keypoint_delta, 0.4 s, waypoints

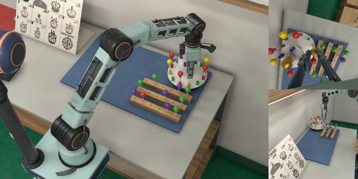R 175 1258 1078, 0 100 1, -1 1 -100, 24. Base. Camera 1421, -4 78 62, 100 6 0

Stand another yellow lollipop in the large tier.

R501508497499500499499500508
